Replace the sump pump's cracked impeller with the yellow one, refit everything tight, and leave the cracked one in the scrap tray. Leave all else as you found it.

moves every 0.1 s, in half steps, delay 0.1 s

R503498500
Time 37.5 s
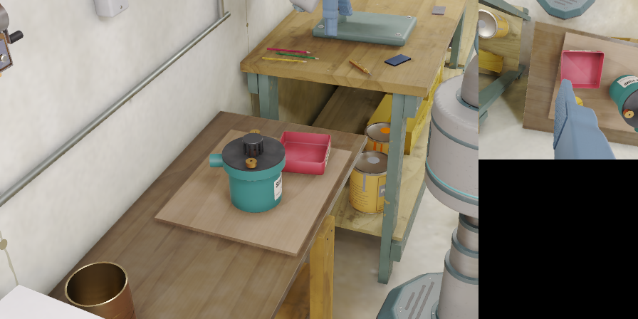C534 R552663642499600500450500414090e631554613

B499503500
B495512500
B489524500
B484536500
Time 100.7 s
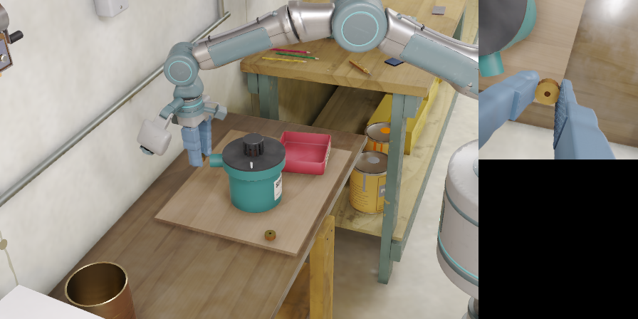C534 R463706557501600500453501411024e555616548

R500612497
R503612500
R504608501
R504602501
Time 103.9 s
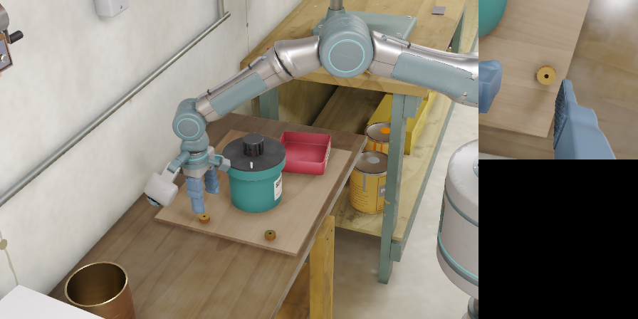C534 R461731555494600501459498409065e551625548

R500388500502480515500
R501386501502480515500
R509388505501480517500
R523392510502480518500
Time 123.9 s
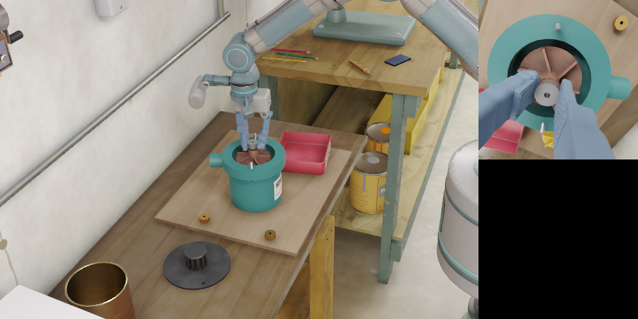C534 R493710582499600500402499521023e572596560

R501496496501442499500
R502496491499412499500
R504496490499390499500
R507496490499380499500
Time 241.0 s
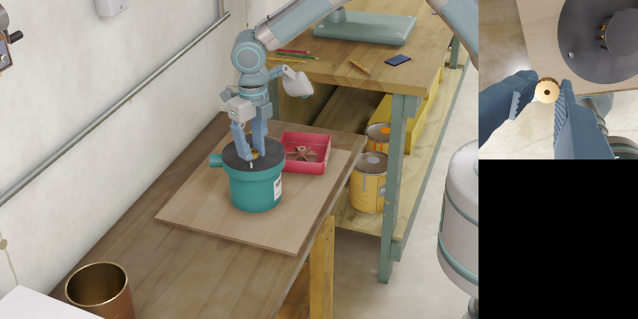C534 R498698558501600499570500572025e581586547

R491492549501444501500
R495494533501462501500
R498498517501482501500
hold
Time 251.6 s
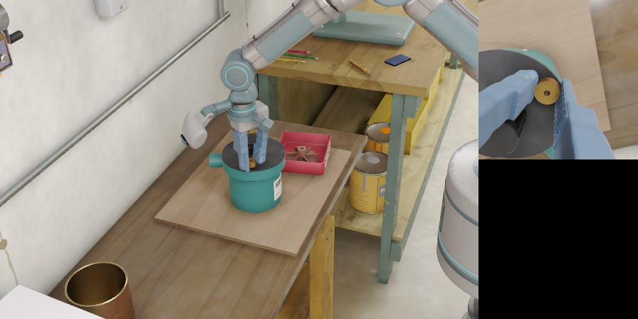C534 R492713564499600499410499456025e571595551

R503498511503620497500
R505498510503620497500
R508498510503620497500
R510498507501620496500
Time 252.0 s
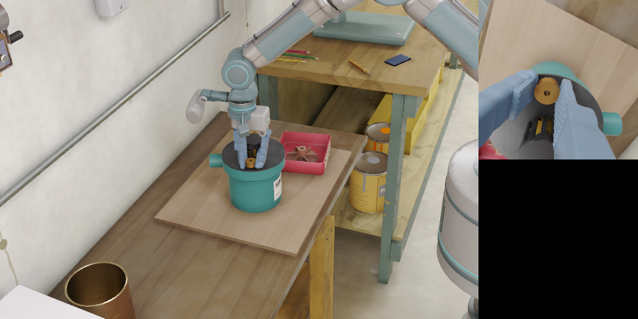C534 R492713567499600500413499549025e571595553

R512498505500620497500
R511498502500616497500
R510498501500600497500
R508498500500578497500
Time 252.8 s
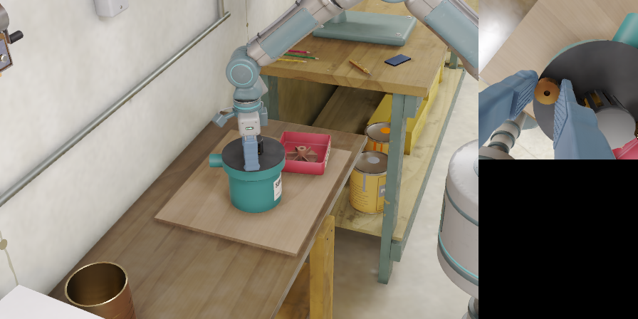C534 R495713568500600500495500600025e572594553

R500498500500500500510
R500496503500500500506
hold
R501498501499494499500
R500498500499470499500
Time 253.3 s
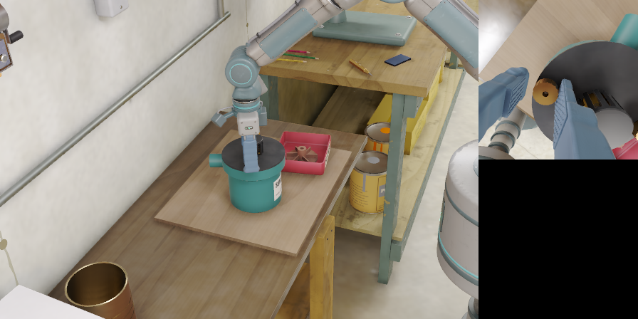C534 R494713568500600500495500600031e572594553

R496496499500442500500
R491496498499412501500
R490496493499392501500
R491498492499382501500
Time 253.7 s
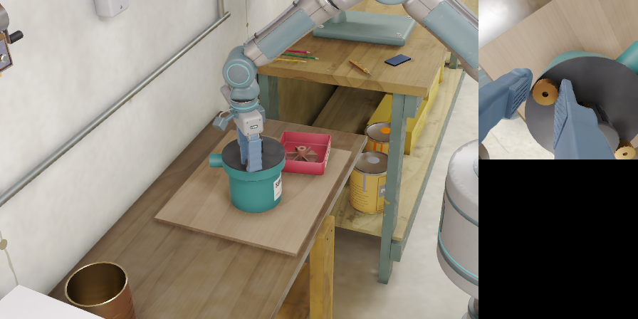C534 R493713568500600500449500586031e571595553

R492496488499380501500
R495496488499380501500
R499496486499382501500
R503498484500382500500
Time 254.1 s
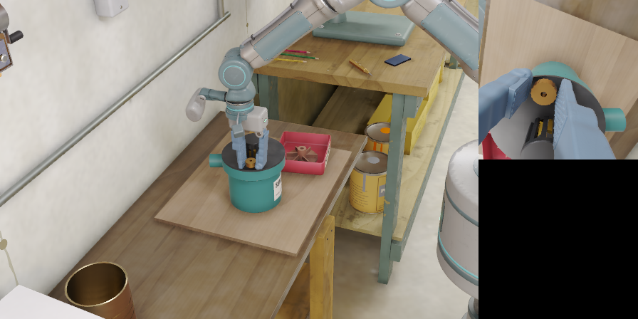C534 R491712565500600500402500518031e570596552

R506498484500382500500
R508496485497380500500
R512496489497380500500
R515496492497380500500
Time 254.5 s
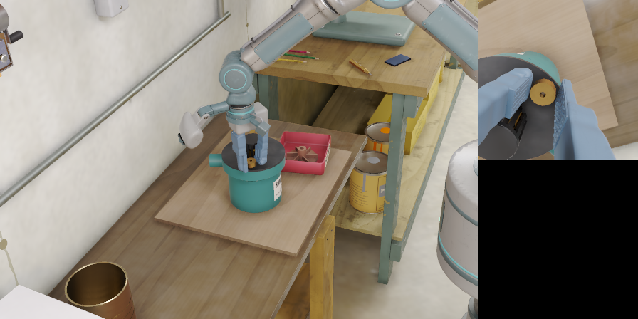C534 R491713562500600500416500446031e571595551

R517496493500382500500
R517496496500382500500
R518498498499382499500
R519498503499380499500
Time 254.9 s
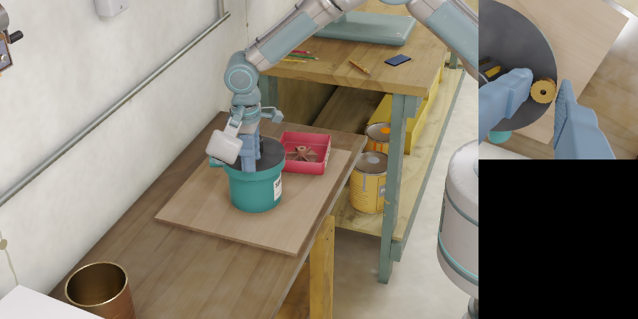C534 R494712561500600501497501400031e573593550

R517496508497380500500
R516496509499380499500
R515498511499382499500
R511498512500382500500
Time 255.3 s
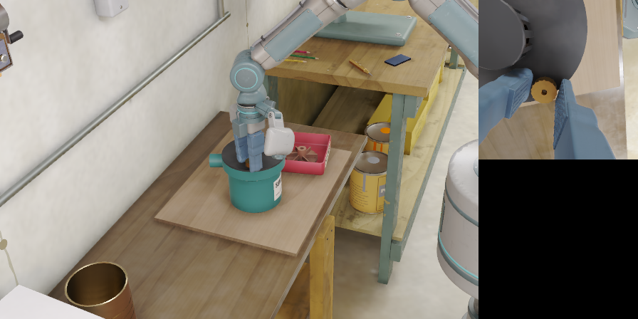C534 R497712562500600500574500433031e574592551

R508498515500384500500
R505496512500400500500
R502498510500422500469
R499498507500456500500
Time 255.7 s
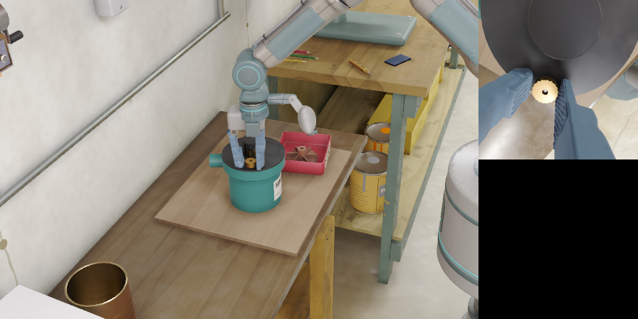C534 R498712564500600500600500496031e575591551

R499498504500484500500
hold
R501496501500506500500
R501496499501530501500
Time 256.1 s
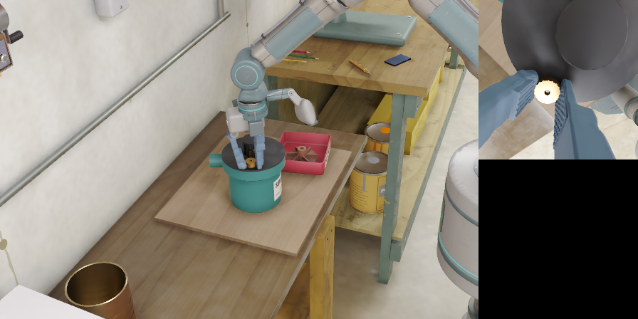C534 R498712565500600500599500516025e574592552

R501498496501558501500
R500498492501588501500
R498498490501608501500
R495498490501618501500
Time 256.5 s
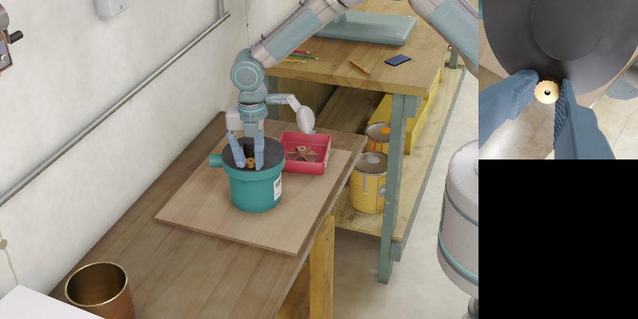C534 R497712564501600500595499469025e574592551

R494498492501618501500
R494498495501620501500
R493498496501620501500
R493498499503620503500
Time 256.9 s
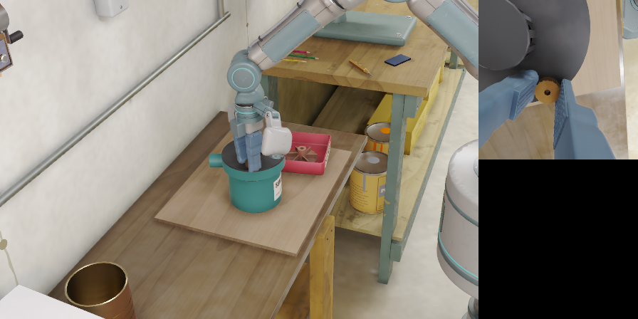C534 R495712562501600499538499408025e573593551

R493498499504618501500
R493498502503618500500
R493498505503620500500
R495498506504620498500
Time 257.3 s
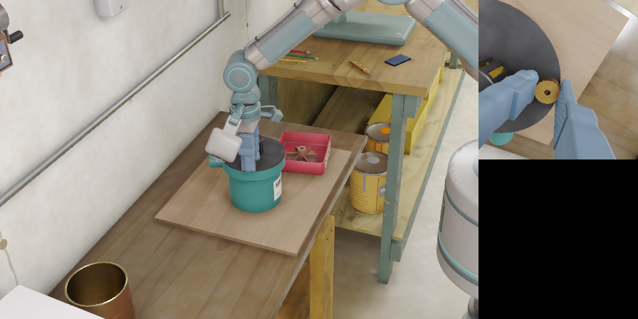C534 R493712562500600499465499406025e572594551

R496498507504618498500
R500498508504618498500
R500498508503620497500
R503498508503620497500
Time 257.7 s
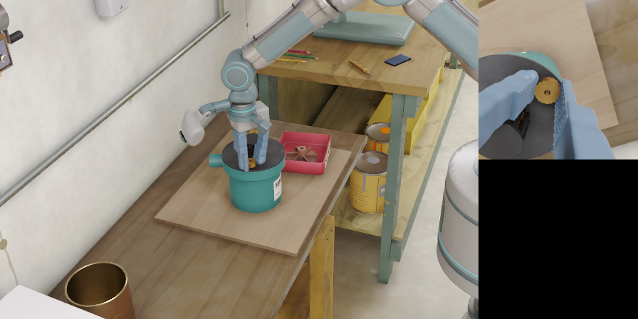C534 R491713564499600499403499476025e571595552

R506498508501620499500
R507498507501620499500
R509498505500620497500
R510498504500620497500
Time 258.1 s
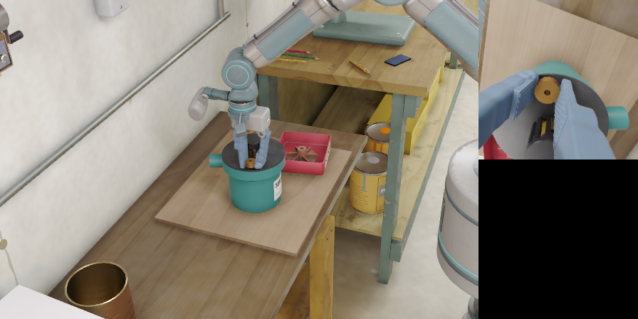C534 R492713567499600500418499558024e571595553

R511498502500616497500
R510498501500600497500
R507498498500578497500
R504498498499546499500
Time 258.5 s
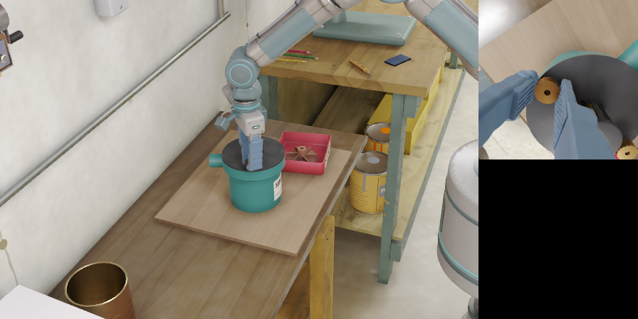C534 R494713568499600500475500597024e572594553

hold
R500498497500502500500
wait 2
R500496500500500500510
R499496501500500500506
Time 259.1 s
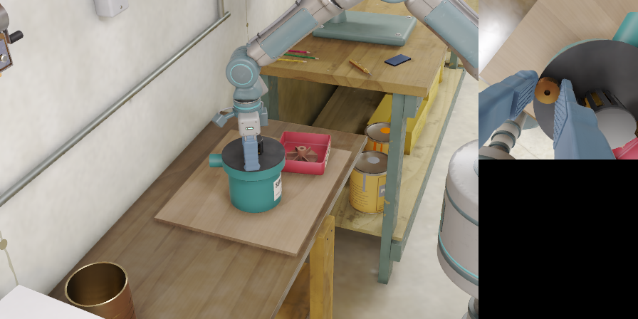C534 R495713568500600500495500600024e572594553

R499496504
R501498501500494500500
R500496500500470500500
R496496499500440500500
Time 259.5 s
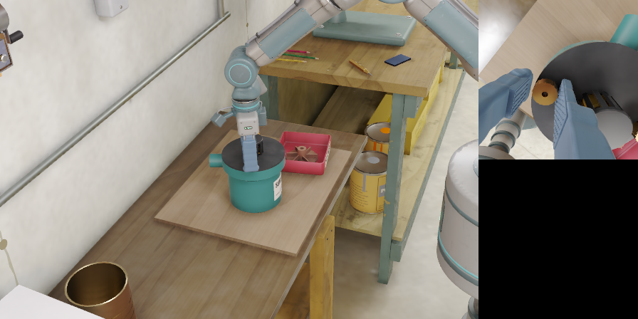C534 R494713568500600500494500600031e572594553

R493498496499412499500
R490498493497392500500
R490498491499382501500
R494496489499380501500
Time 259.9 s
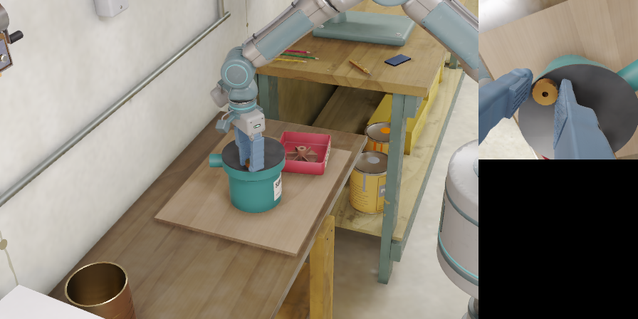C534 R492713567500600500432501574031e570596553

R496496486499380501500
R499496486499382501500
R502498486499382501500
R505498486497382500500
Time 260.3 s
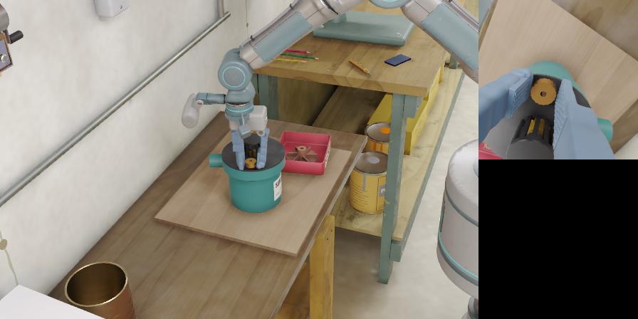C534 R491712564500600500400500497031e570596551

R509496487497380500500
R512496487499380501500
R515496489499380501500
R517498493500382500500
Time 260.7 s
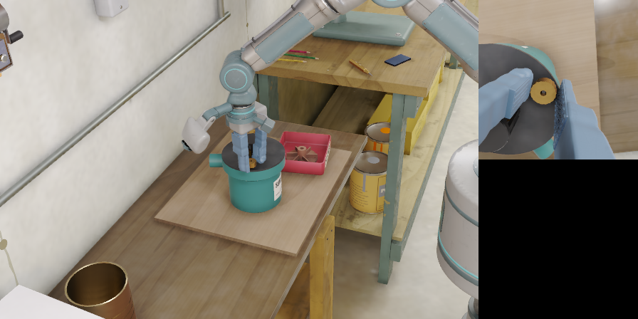C534 R492713562500600500430500429031e571595550

R518498498499382499500
R518498500499382499500
R519496503499380499500
R517496505500380500500
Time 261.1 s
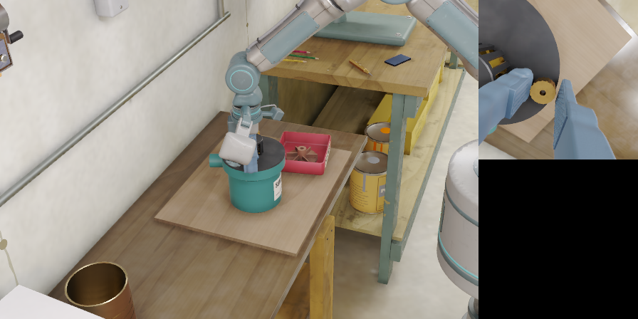C534 R495713561500600500508500400031e573593550

R516496509500380500500
R513498512499382499500
R511498515499382499500
R509498514499384499500
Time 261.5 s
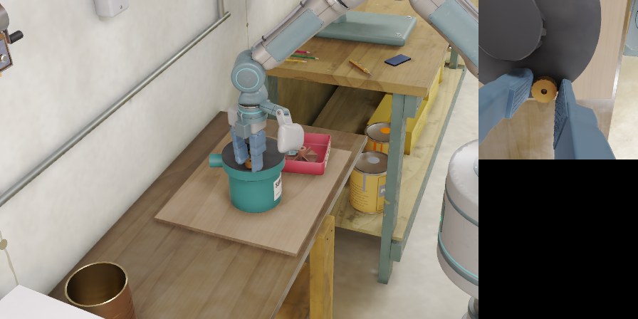C534 R497712562500600500581500441031e574592550

R505496512500400500500
R502498510500422500469
R499498507500456500500
R499498501500484500500
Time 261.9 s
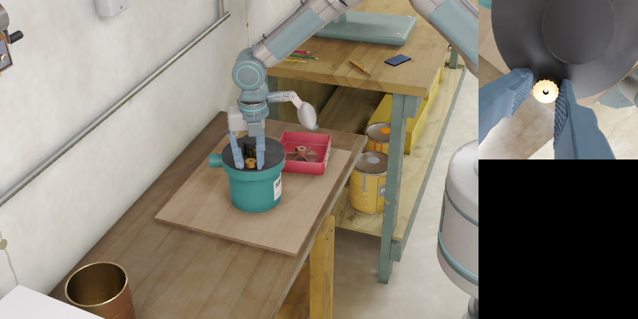C534 R498713565500600500599500513025e574592552

hold
R503496500500506500500
R501498499501528501500
R501498496501554501500
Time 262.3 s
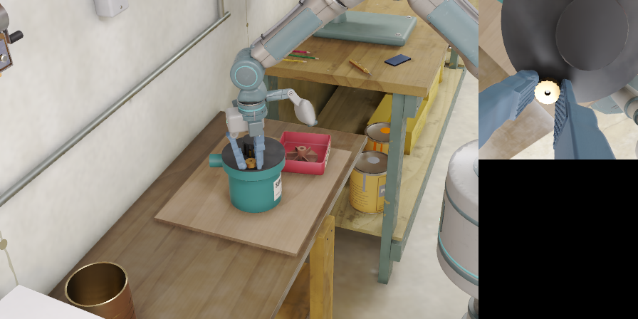C534 R498713565501600500599499515024e574592552

R501498493501582501500
R498498490501602501500
R498498490501612501500
R495498490500612503500
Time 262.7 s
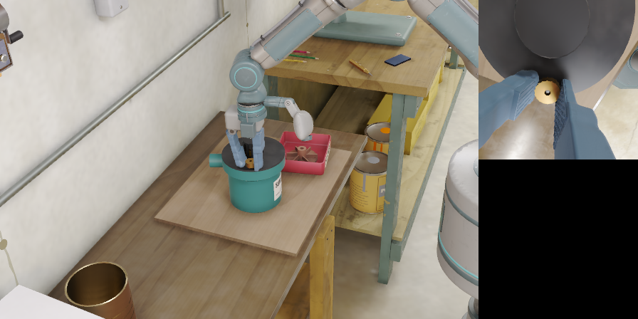C534 R497713563501600500592499462024e574592551

R494498492501612501500
R494498495503612503500
R493498496503612503500
R493498499503612503500
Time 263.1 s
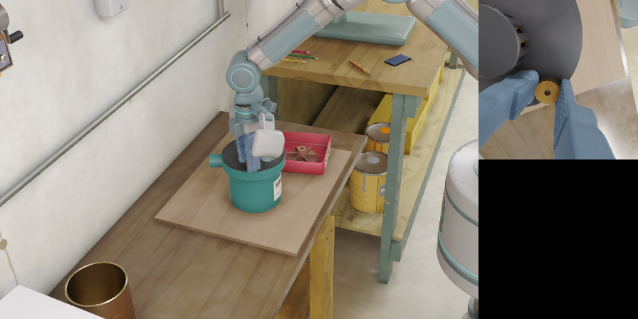C534 R495713562501600499536499407024e573593551

R492498500503614500500
R493498502503614500500
R494498503503612500500
R496498504503610500500
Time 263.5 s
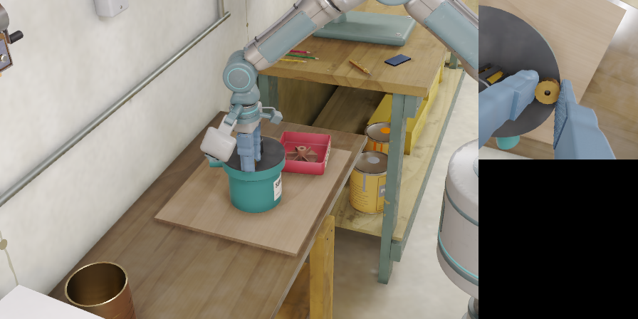C534 R493713562500600499456499410024e572594551

R497498506504594498500
R499498504503574497500
R501498501501542499500
R503498497501518499500
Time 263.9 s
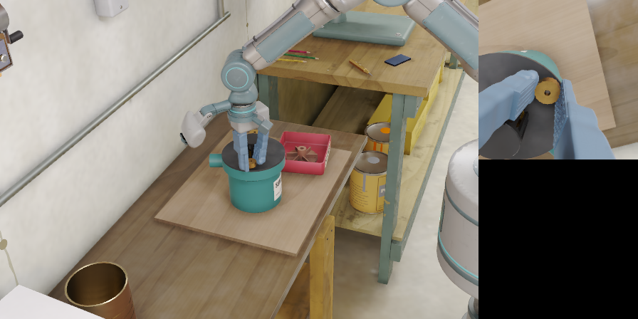C534 R492713564499600499410499457024e571595551

hold
hold
R501498499501524499500
R501498501501548499500
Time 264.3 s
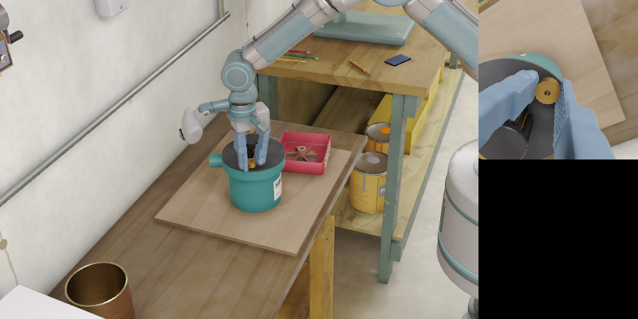C534 R492713564499600500407499463024e571595551

R500498503501562499500
R501498501501560499500
R503498500500540497500
hold
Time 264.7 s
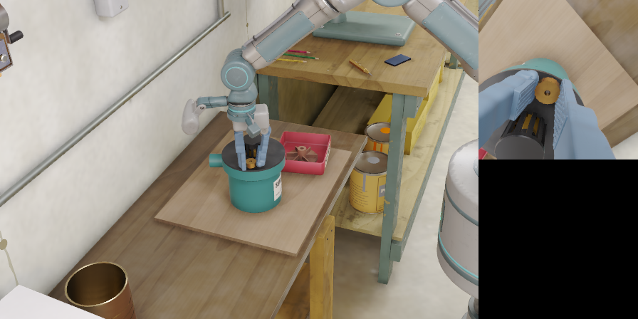C534 R491713565499600500400499499024e571595552

hold
R498498496499506499510
R497498497499504499506
hold
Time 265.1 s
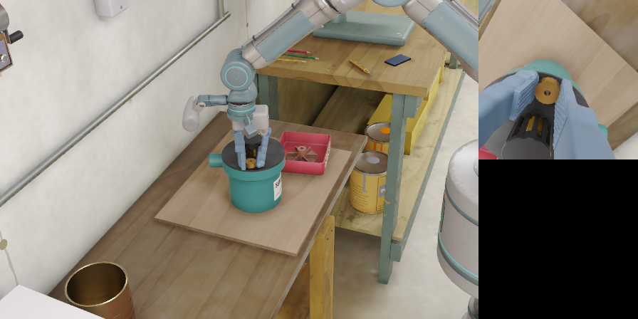C534 R491713565499600500400499505024e571595552

R497496497
R503482500
R504466501500502500500
R504444501501500501500
